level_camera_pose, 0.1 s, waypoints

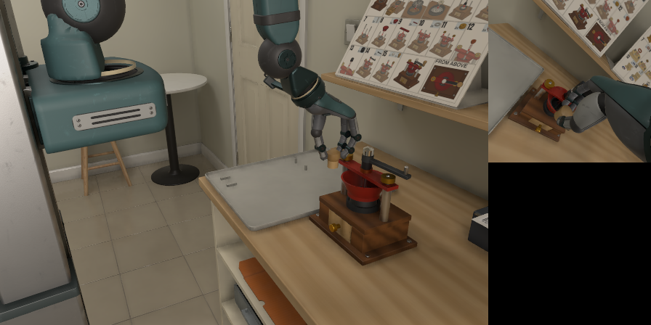R 168 317 760, 3 100 1, 96 -3 26, 22, tips 16 27 125, 24 64 126, 6 65 125. Base. Camera 525, -2 40 92, 100 4 0
R542579440503600501596497526022t500500500i500500500m500500500 B500500500

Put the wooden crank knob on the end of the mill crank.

R555572427503600500598497521007t501515496i499492498m500495498
